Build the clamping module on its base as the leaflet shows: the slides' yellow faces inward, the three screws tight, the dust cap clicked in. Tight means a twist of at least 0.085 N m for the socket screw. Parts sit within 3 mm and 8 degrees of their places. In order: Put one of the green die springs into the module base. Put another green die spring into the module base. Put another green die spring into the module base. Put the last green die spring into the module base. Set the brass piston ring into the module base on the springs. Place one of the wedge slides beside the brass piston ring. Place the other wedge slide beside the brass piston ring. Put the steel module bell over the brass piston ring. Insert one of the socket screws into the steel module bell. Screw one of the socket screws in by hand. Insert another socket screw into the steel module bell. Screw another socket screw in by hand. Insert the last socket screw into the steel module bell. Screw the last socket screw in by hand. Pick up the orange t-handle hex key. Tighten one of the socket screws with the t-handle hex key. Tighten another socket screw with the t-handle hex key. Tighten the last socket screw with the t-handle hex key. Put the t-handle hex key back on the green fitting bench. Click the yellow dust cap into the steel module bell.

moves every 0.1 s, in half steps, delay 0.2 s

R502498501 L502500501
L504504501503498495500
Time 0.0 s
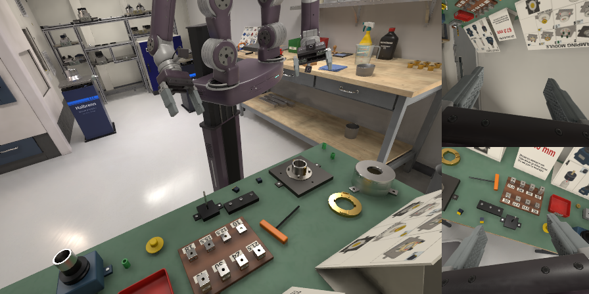C533 R469563396532573440441465427094e479459446 L572554440476529407594482470094e576470505

L512510501509496487460
L518514503518494478460
L520518502522492472468
L523522502525492468500
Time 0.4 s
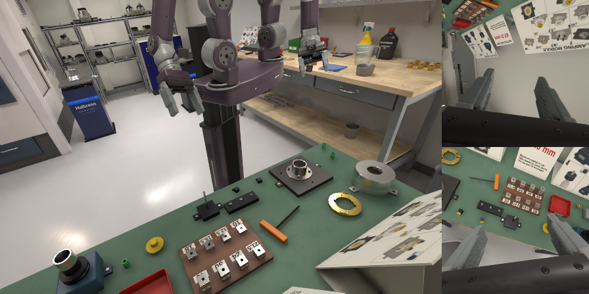C533 R470563396532573440441465427094e479459446 L574556440482538409592475471054e573468507

L525522503527492468500
L527522504529492469500
L528522505529492469500e475488507
L529520503529492469500e480492501
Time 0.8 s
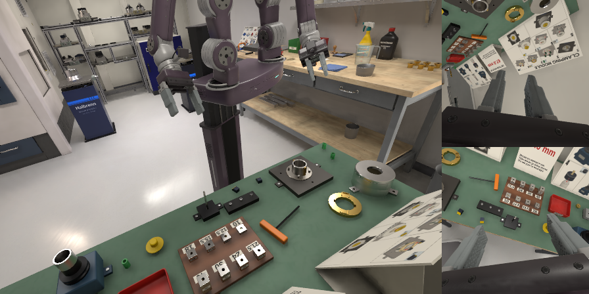C533 R469563396532573440441465427094e479459446 L580561440498557418586460470032e566465510

L527520504530494472500e482496497
L528522505531494473500e489498492
L533524506534496473500e494500481
Re500500500 L538532505535504478500e510502461
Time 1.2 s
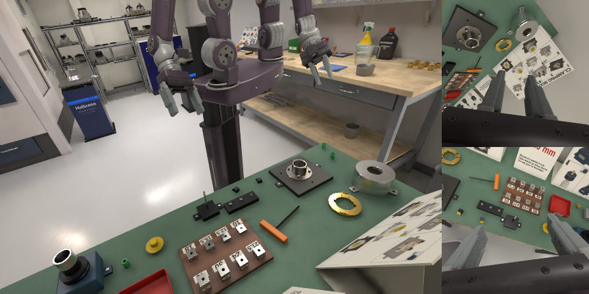C533 R469563396532573440441465427094e478459446 L586566441516573433578449463032e563464510

L548546504539514486500
L559554503540518492500
L564556503539520496500
L564554506538522498500
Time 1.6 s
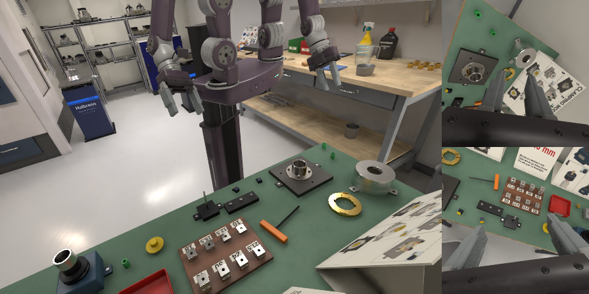C533 R469563396532573440441465427094e478459446 L595575441521587455567453442032e568466499

L563552508536524501500
L559548507534524507500
L554546506532524510500
L557550506527524507500
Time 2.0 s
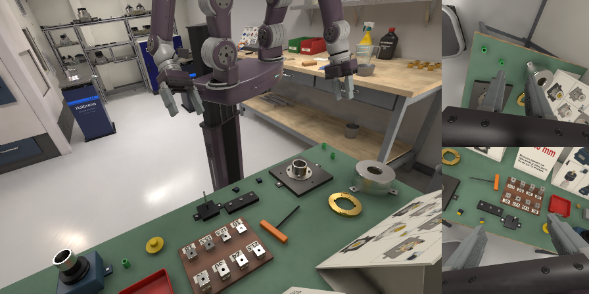C533 R469563396532573440441465427094e478459446 L609589442512597481553478418032e580474487

L568558501522524501500
L577564498514528490500
L584564495506532477500
L586564496505534469500
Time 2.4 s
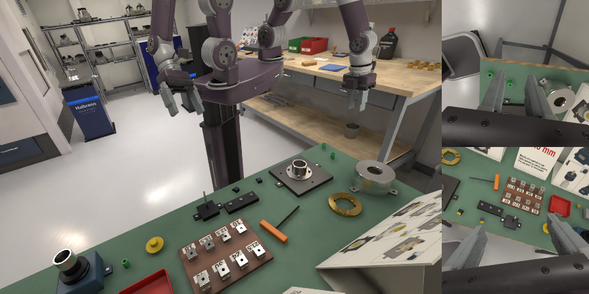C533 R470563396532573440441465427094e478459446 L623600442509599493538490408032e593487479

L586566496507534469500
L587566495509534470500
L586564492511534471500
L575556494511530474500
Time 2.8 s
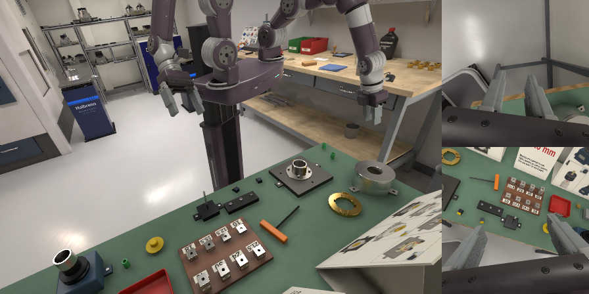C533 R470563396532573440441465427094e478459446 L644617440530595495507493400032e600503474

L559542495511522478500
L537524496506514485500
L513508499
hold
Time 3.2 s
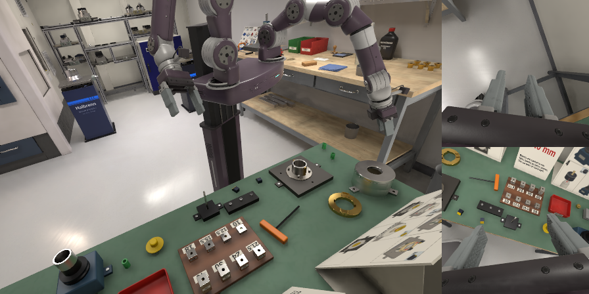C533 R470563396532573440441465427094e478459446 L655625439542591497492501400032e604517472

hold
L500498500500500500500
hold
B500499501
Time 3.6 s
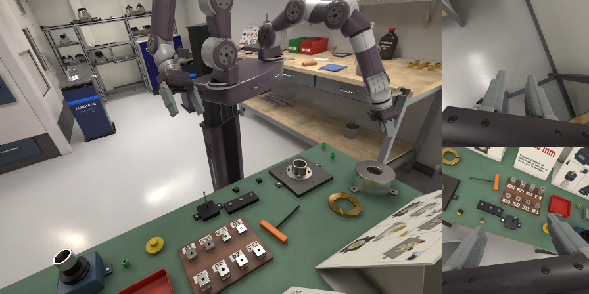C533 R470563396532573440441465427094e478459446 L655625439542591497492500400032e604518472

B497495504
B493487509
B489477515
B485468521
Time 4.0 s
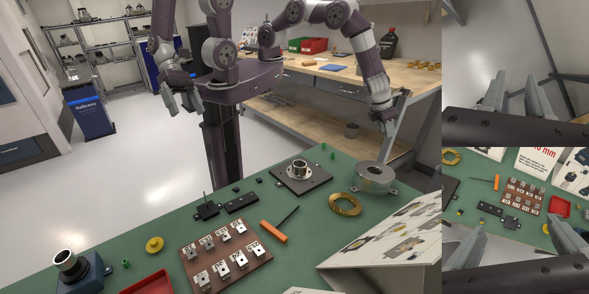C533 R469563395532573440442465426094e476459445 L654626440542591497493500400032e601518472

B481461526
B478454531
B476449535
B474445537
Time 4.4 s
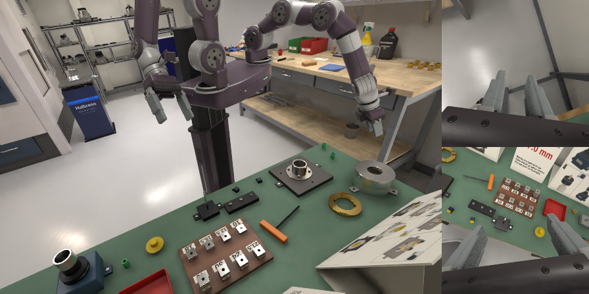C533 R459563381538573443449465421094e464459434 L639625444542591501503500400032e586517471

B473442539
L497498500 B472440540
B472440540
B473442539
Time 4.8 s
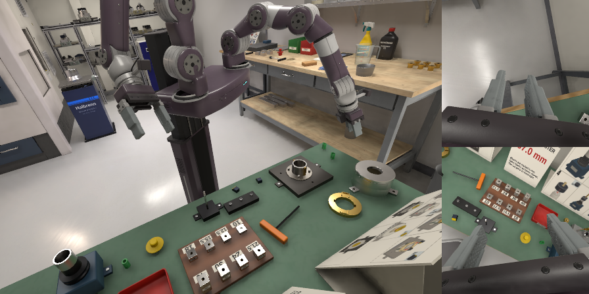C533 R449563365544573448458465416094e447459416 L621625446542591506513500401032e564518468

B475445537
B476450534
B479456530
B482463525
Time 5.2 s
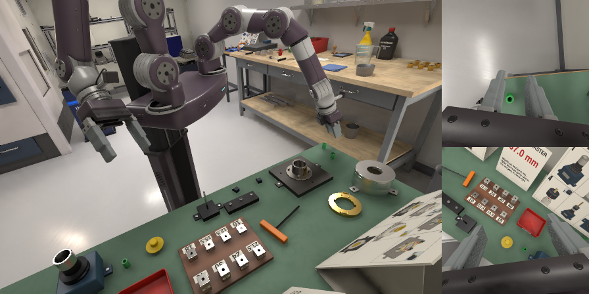C533 R440563346550573453468465412094e433459396 L602625447541591511525500403032e543518462

B486471520
R502498504 B490479514
B494488508
hold
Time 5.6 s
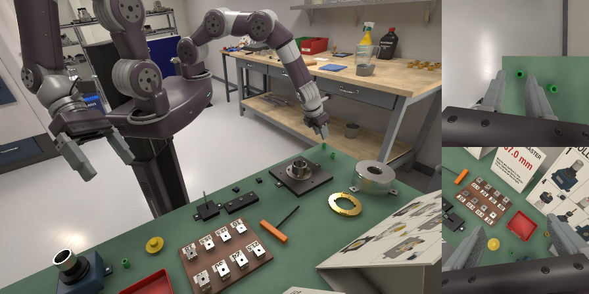C533 R437563335552573456474465410094e426459385 L592625446540591513531500405032e532518457

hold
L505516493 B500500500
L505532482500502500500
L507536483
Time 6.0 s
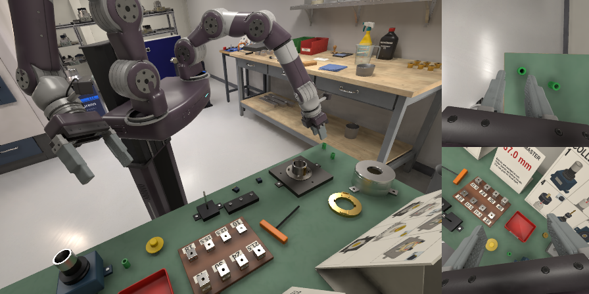C533 R437563335552573456474465410094e426459384 L592627446540591513531500405032e531519456

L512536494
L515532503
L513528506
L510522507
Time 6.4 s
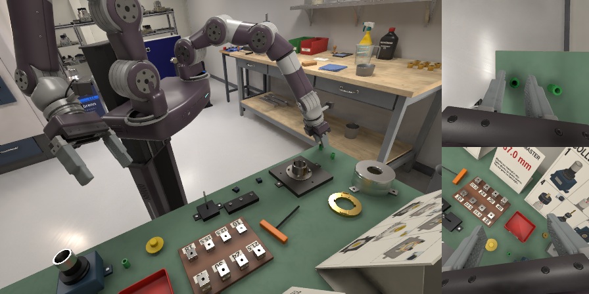C533 R437563334553573457474465410094e426459384 L595636444540591513531501405032e533528455

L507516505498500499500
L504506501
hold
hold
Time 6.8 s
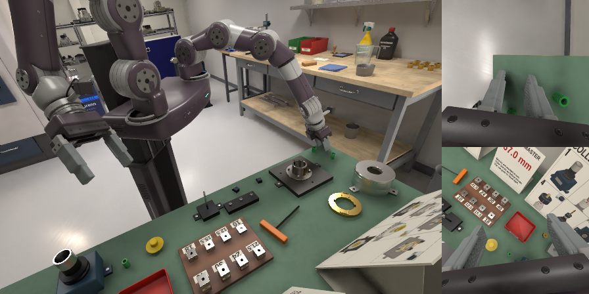C533 R437563334553573457474465410094e426459384 L596639444540591513531500405032e534533456

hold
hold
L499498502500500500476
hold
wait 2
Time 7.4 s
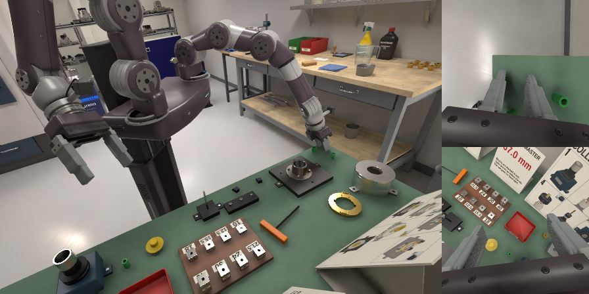C533 R437563334553573457474465410094e426459384 L596639444540591513530500405006e534533456

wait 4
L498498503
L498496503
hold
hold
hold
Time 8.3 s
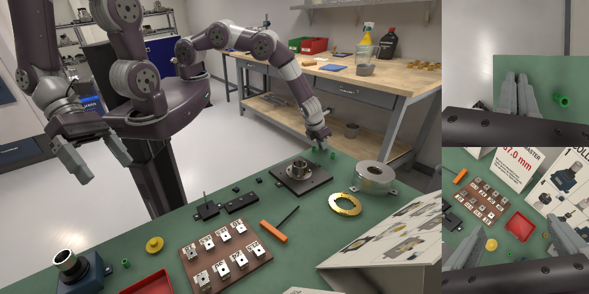C533 R437563334553573457474465410094e426459384 L596639444540591513530500405006e534532456

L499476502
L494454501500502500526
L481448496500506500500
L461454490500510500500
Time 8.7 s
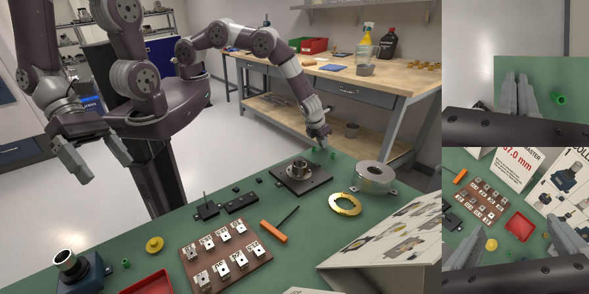C533 R437563334552573457474465410094e426459384 L595633444541591512529500404029e534527456

L440466485500514500500
L428478481500518500500
L432486482500516503500
L446492487500512503500
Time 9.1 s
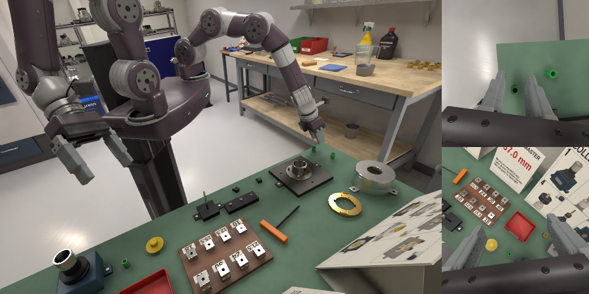C533 R437563334553573457474465410094e426459384 L582626440542590507518500402032e527517455

L470496494499508502500
hold
L496500502
hold
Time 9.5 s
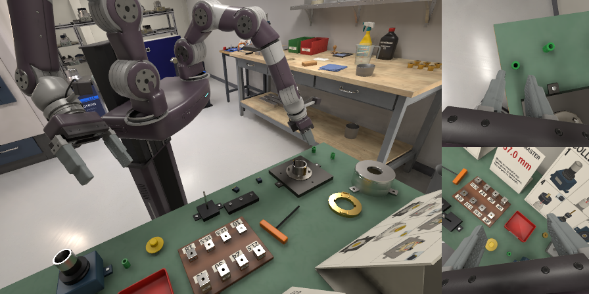C533 R437563334553573457474465410094e426459384 L577625439542591505513500401032e522514454

L499502502
L506514502501500498500
L512528504
L515536503
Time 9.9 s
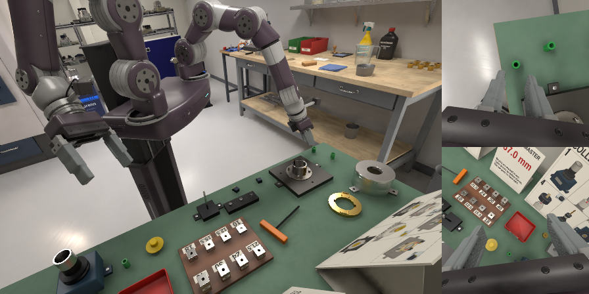C533 R437563334553573457474465410094e426459384 L578628439542591506513500401032e523515454

L517536504500500500500
L515530503
L512524504
L510518502
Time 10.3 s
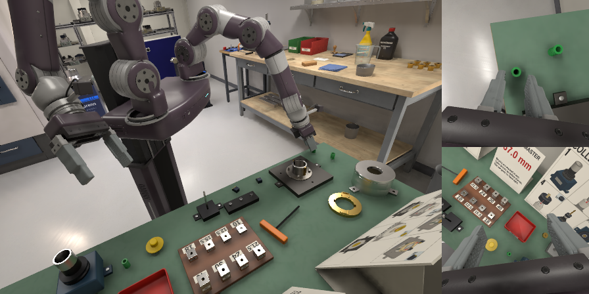C533 R437563334553573457474465410094e426459384 L582635439542591506513501401032e526523454

L506514502
hold
L499500502
hold
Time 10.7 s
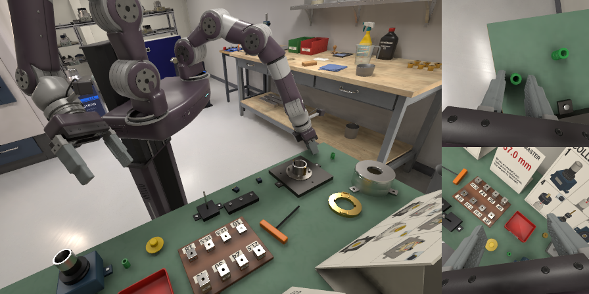C533 R437563334553573457474465410094e426459384 L583638439542591506513500401032e527527454

hold
hold
L499498502500500500476
hold
L499500502
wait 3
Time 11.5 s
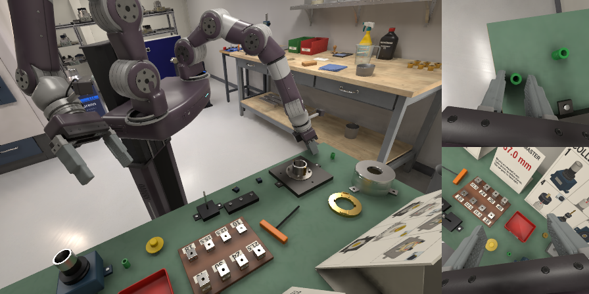C533 R437563334553573457474465410094e426459384 L583638439542591506513501401015e527527454

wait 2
L496474499500502500500
L490450493500504500500
L473434479502510501500
L456428465502518501500
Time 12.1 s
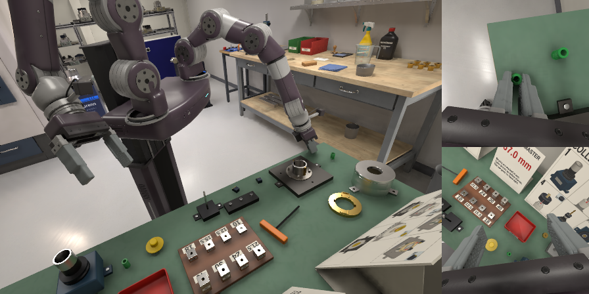C533 R437563334553573457474465410094e426459384 L582633438542590505512500401015e526522454

L443438453502524501500
L433454443502526501500
L424476437502524501500
L421492435499524502500
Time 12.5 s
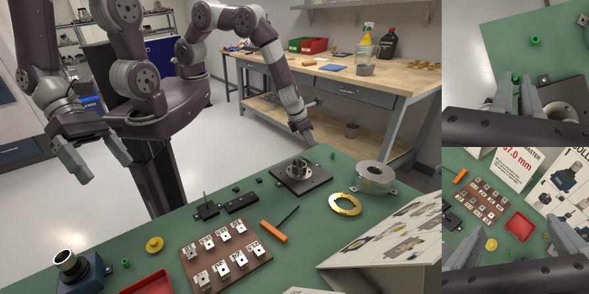C533 R437563334553573457474465410094e426459384 L572621429543590500498501400015e517509450

L422502433499526502500
L426508438499526502500
L438516452498520503500
L457520467497514500500
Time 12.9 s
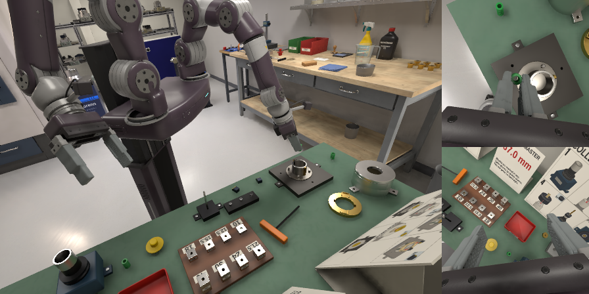C533 R437563334553573457474465410094e426459384 L553620413542590492477502403015e506508444

L479516485497508500500
L495504497
hold
hold
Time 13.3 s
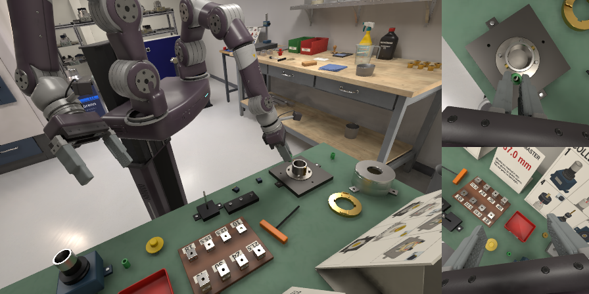C533 R437563334553573457474465410094e426459384 L548623408541591487470500405015e503510442

L499514502
L500530500
L502532501
L500528503500500500500
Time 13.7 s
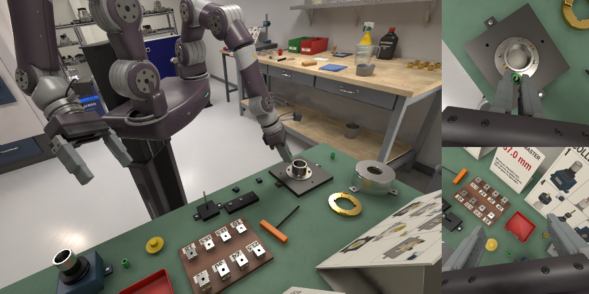C533 R437563334553573457474465410094e426459384 L548625408540591488470500404015e503514441

L499522502
L499516502
L499514502
L500512503
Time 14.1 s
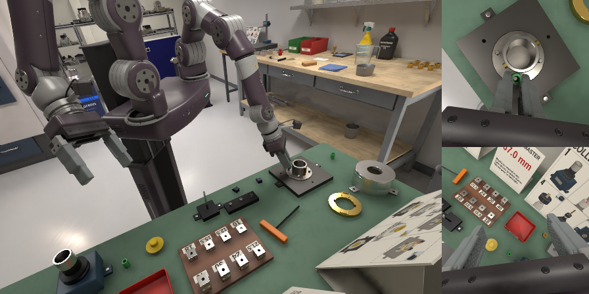C533 R437563334553573457474465410094e426459384 L548632408540591488470500404015e504519441

L500506503
hold
hold
L500500503500500500515
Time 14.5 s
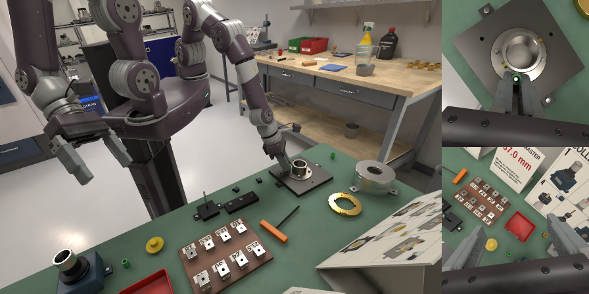C533 R437563334553573457474465410094e426459384 L548633408540591488470500405015e504520441

L500500503500500500509
hold
hold
hold
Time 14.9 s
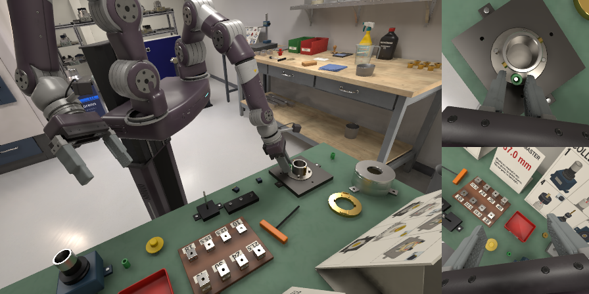C533 R437563334553573457474465410094e426459384 L548634408540591488470500405024e504521441

hold
L499474502
L500446503
L516430509500496503500
L536428515501492506508
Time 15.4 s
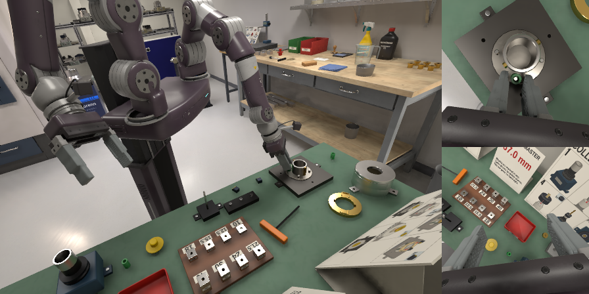C533 R437563334553573457474465410094e426459384 L548628408541591488470500405024e503515442

L560442525503488507500
L584462534503486510500
L595482539503484510500
L597494539503484510500
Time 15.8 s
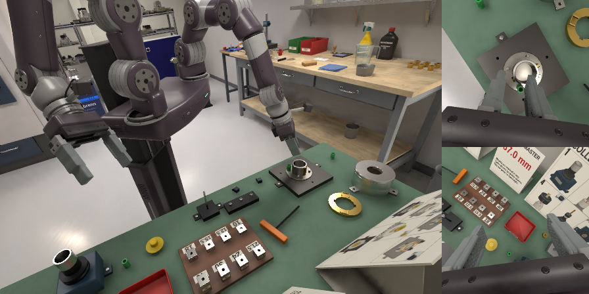C533 R437563334553573457474465410094e426459384 L563615414535593493480500402032e514502442

L598496537501486508500
L597498539500486507500
L594508537500486507500
L587522532500488507500
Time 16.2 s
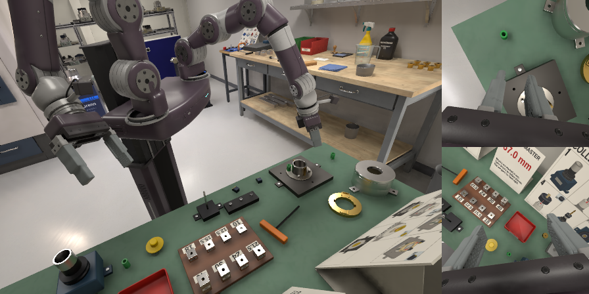C533 R437563334553573457474465410094e426459384 L584616423528596498491500400032e528507448

L564534520499492502500
L538538509
L518522503
hold
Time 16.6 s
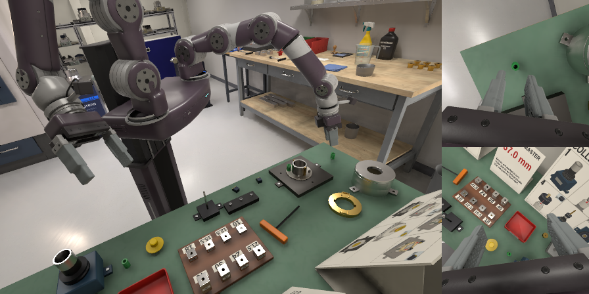C533 R437563334553573457474465410094e426459384 L596624427525597499496500400032e535522452

hold
hold
hold
L499498502500500500500
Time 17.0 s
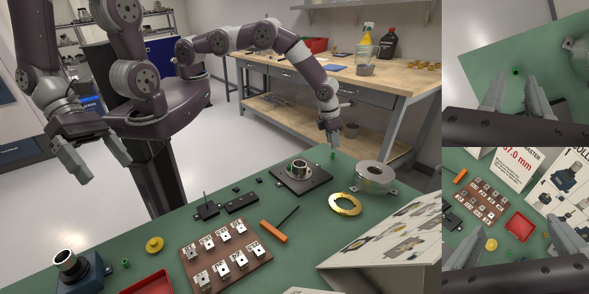C533 R437563334553573457474465410094e425459384 L596624426526597499496500400032e535523452

L502506501
L507522497
L508534499
L510536500
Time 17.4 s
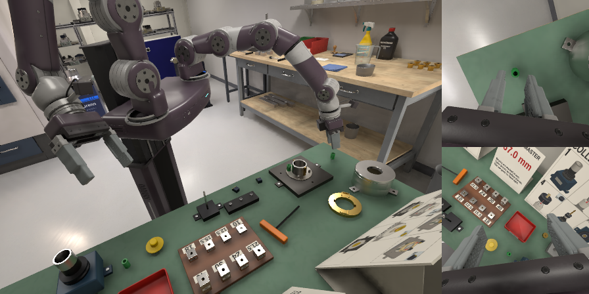C533 R437563334553573457474465410094e426459384 L597628426526597499496500400032e535527452

L509534501
L506528502
L506522502
L503518502
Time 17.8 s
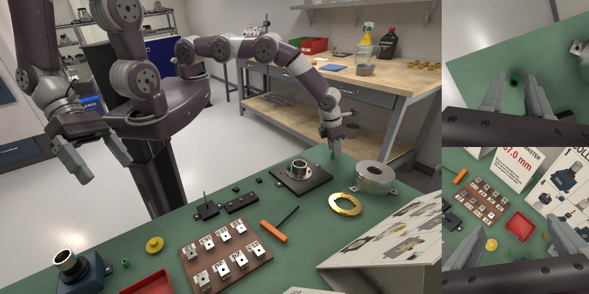C533 R437563334553573457474465410094e426459384 L599635426526597499496500400032e536536452

L502512501
hold
hold
L499498502500500500476
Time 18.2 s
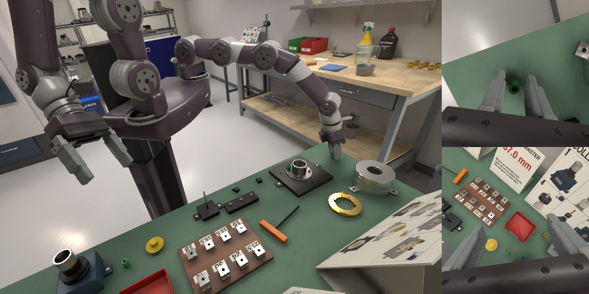C533 R437563334553573457474465410094e426459384 L600638426526597499496500400032e536541452

hold
hold
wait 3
L494472498500502500500
L486446492500504500500
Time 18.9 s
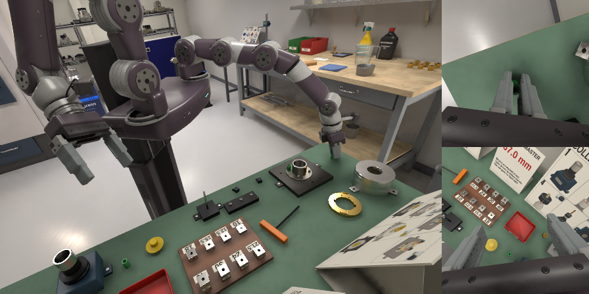C533 R437563334553573457474465410094e426459384 L600638426526597499496500400014e536541452

L467432477500508500500
L447432460502514501500
L431448449502518501500
L419470441502520501500
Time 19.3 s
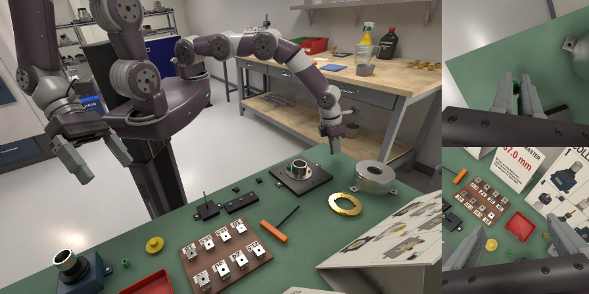C533 R437563334553573457474465410094e425459384 L595626422527596498491500400014e533524449

L416486436500520503500
L416496439499518502500
L431504449499514502500
L448506463499510502500
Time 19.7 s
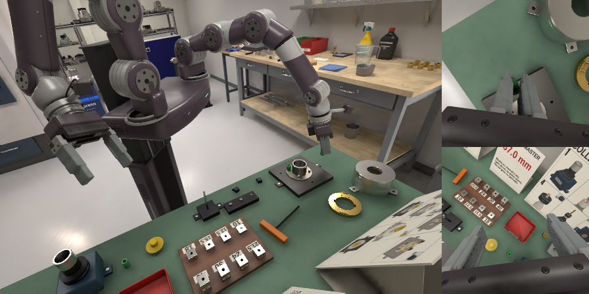C533 R437563334553573457474465410094e426459384 L576621406526596495475501403014e525514440

L471504482
L491500496499502502500
hold
hold
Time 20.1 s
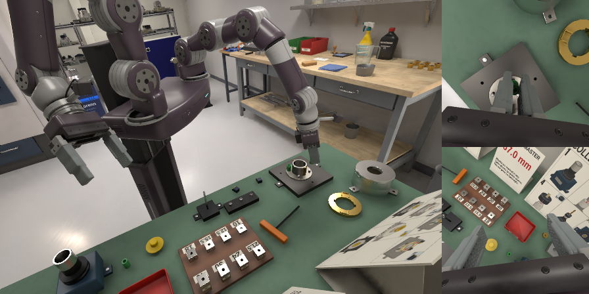C533 R437563334553573457474465410094e426459384 L569622401525597493471501404014e522514436

L497516505
L494530505498500499500
L496532502
L499528502
